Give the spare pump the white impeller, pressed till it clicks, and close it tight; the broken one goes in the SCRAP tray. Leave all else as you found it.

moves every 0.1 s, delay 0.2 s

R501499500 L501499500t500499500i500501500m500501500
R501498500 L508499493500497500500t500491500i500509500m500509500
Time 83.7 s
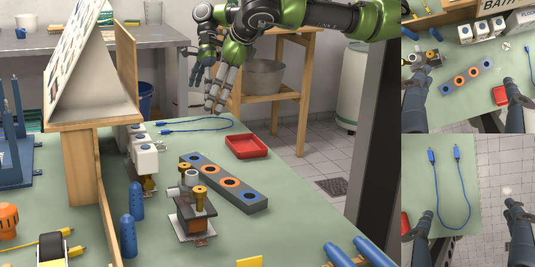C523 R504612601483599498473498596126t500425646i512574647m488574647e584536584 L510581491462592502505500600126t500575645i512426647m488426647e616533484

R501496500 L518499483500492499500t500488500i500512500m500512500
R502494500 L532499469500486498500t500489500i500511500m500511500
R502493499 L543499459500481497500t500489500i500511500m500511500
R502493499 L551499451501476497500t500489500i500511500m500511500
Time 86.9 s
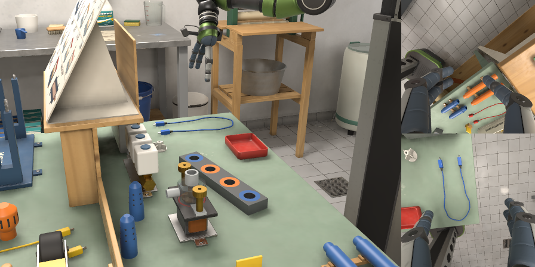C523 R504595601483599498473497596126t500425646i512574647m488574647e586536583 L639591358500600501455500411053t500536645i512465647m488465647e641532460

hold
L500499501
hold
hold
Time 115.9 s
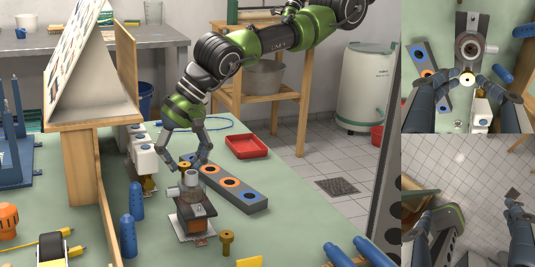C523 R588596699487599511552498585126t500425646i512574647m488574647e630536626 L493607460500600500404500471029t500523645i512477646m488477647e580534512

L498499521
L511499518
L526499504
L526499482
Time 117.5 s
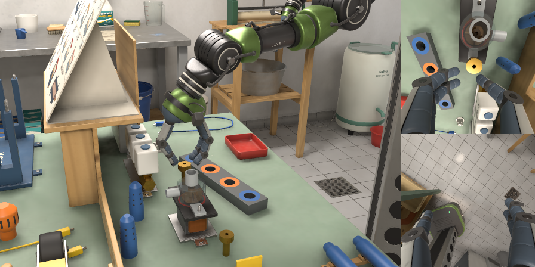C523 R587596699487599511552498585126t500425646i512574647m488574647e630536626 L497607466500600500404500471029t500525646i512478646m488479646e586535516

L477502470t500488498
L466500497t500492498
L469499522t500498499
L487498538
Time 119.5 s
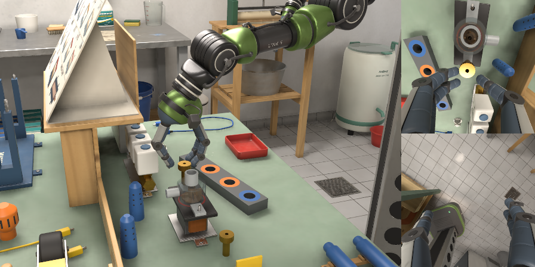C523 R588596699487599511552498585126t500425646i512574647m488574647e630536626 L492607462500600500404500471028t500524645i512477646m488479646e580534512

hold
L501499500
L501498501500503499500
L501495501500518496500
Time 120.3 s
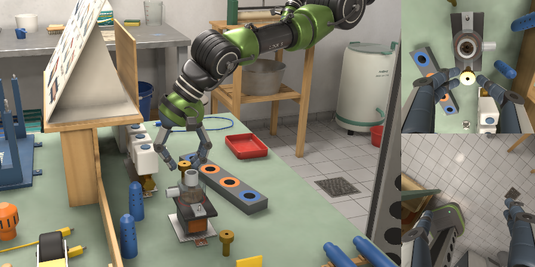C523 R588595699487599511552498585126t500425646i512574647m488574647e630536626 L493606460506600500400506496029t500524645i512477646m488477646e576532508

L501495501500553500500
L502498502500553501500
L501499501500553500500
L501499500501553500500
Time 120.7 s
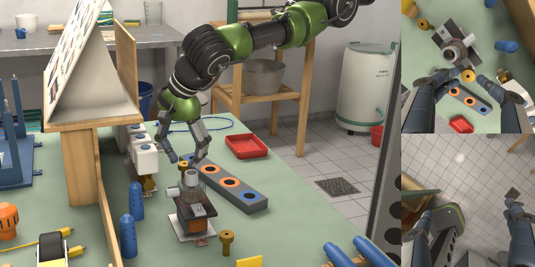C523 R588595699487599511552497585126t500425646i512574647m488574647e630536626 L493604460507600496414508550029t500524645i512477646m488477646e572531504

L501500500501552500500
L502502500501552500500
L502505501500552500500
L502507501500553500500
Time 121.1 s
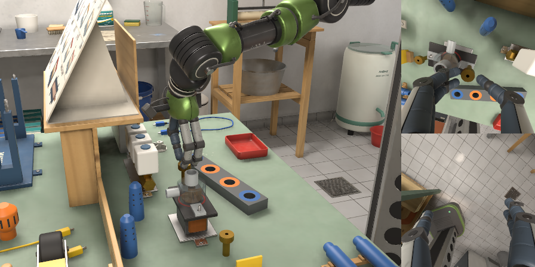C523 R588595699487599511552498585126t500425646i512574647m488574647e630536626 L493604460503600492469508595029t500524645i512477646m488477646e563526498

L502507501500550500500
L502505500501535500500
hold
hold
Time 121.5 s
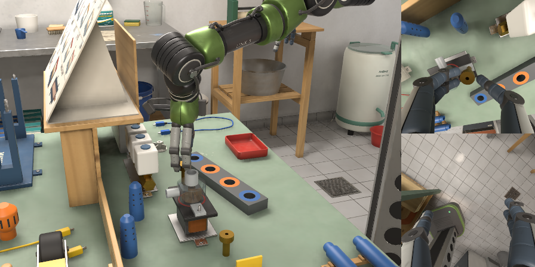C523 R588595699487599511552497585126t500425646i512574647m488574647e630536626 L494607460498600492531508595029t500524645i512477646m488477646e556522495

hold
hold
L501499501t500496500i500505500m500504500
L501499502
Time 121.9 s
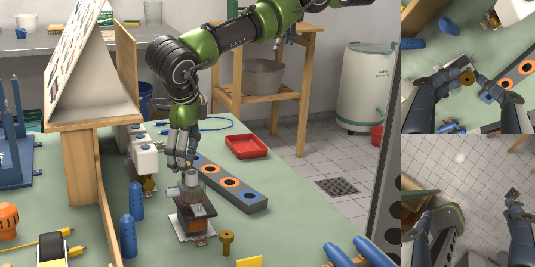C523 R588595699487599511552497585126t500425646i512574647m488574647e630536626 L494607460497600493539507592029t500524645i512477646m488477646e556522494

Lt500496500i500505500
Lt500496500i500505500m500504500
Lt500496500i500500499
L502499501500497500500t500498500i500500499m500499500
L501499501499478500500t500494498i500506498m500504499
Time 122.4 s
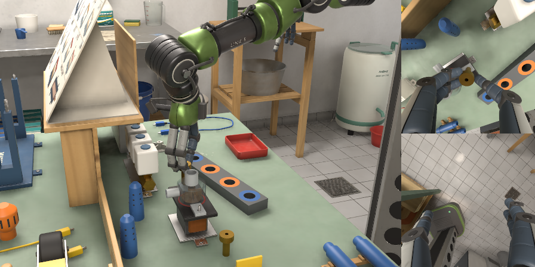C523 R588595699487599511552497585126t500425646i512574647m488574647e630536626 L494607460497600493539507592020t500519645i512482647m488481646e556522494

L500499500499457500500t500488495i500513497m500510497
L499499500500442500500t500485493i500515495m500513495
L499498500500437500500t500484493i500515495m500514495
L499498500500436501500t500484493
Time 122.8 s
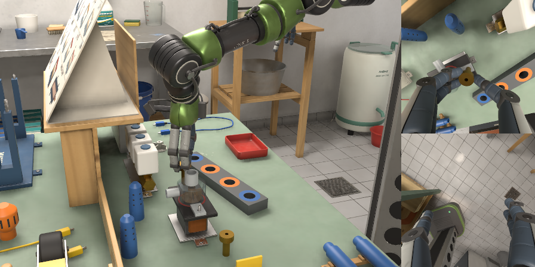C523 R588595699487599511552497585126t500425646i512574647m488574647e630536626 L493607460500600492508508599017t500517645i512483646m488482646e560524496

L499498499500436501500
L500498499500436501500
L500497499500436501500
L500497499500436501500
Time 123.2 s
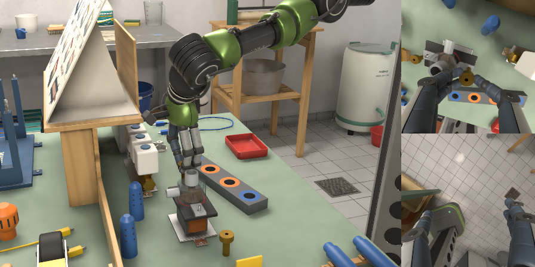C523 R588595699487599511552497585126t500425646i512574647m488574647e630536626 L493607460506600494436508576017t500517645i512483646m488482646e569529502

L500497498500437501500
L501496498499438500500
L501496498499441500500
L500496499499458501500
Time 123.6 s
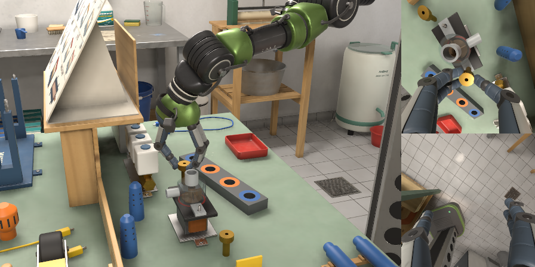C523 R587595699487599511552497585126t500425646i512574647m488574647e630536626 L493607460508600500401508509017t500517645i512483646m488482646e575532508

L500496500499478501500
hold
hold
hold
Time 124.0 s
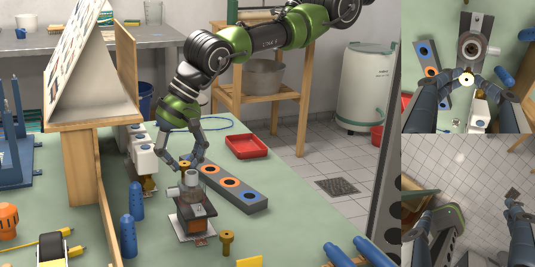C523 R588595699487599511552497585126t500425646i512574647m488574647e630536626 L493607459507600503407508463017t500517645i512483646m488483646e577533510

L501498500t500487495i500512496m500511496
L501499500t500495498i500505498m500504498
Lt500501500i500499500m500499500
L501498500500502500500t500502500i500498500m500498500
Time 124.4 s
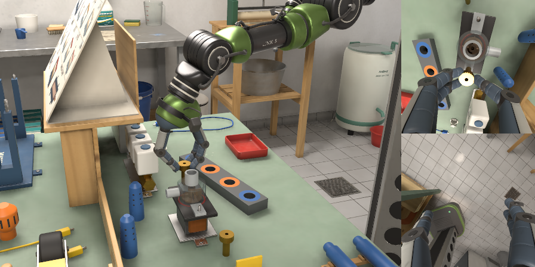C523 R588595699487599511552497585126t500425646i512574647m488574647e630536626 L493607459507600503407508463017t500517645i512483647m488482646e576533510

L502495501500517500500t500503500i500497500m500497500
L502492502500535500500t500503500i500497500m500497500
L502491502500548500500t500503500
L501492501501552500500i500498500m500499500
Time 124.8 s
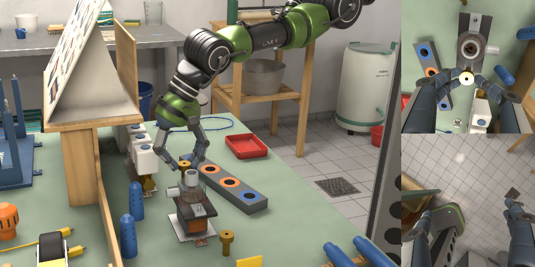C523 R588595699487599511552498585126t500425646i512574647m488574647e630536626 L493606460508600501402508480024t500520645i512479647m488479646e576533509

L501495501501552500500t500502500
L501498501501552500500
L502501501500553500500m500499500
L501503501500553501500t500501501
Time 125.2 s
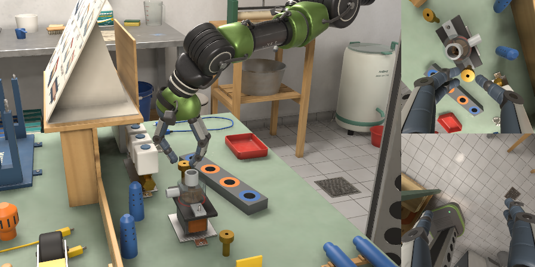C523 R588595699487599511552498585126t500425646i512574647m488574647e630536626 L493604460508600497410508542028t500523645i512478647m488478646e573531505

L502507501501553500500
L502509500501549500500
L502507500501534500500
hold
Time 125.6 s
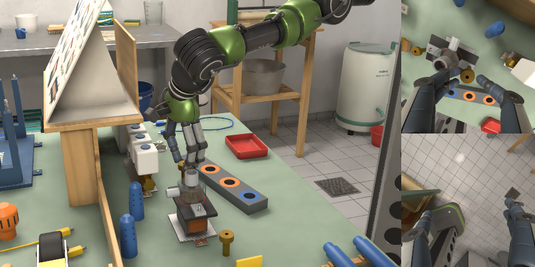C523 R588595699487599511552498585126t500425646i512574647m488574647e630536626 L493606460504600493453508588029t500524646i512478647m488477646e566528499

L501500501500505500500
L501499500
hold
Lt500495500i500505500m500504500
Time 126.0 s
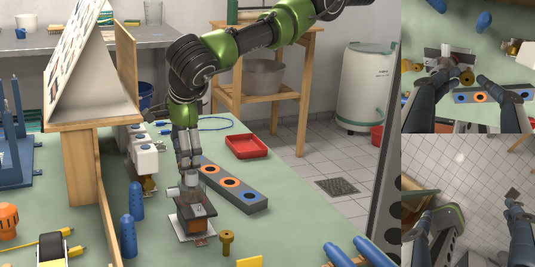C523 R588595699487599511552497585126t500425646i512574647m488574647e630536626 L493607460503600493467508594029t500524646i512478647m488477646e564527498

L501499501t500494500i500506500m500505500
Lt500494500
Lt500494500i500506500m500505500
L501499501t500500499i500501499m500505500
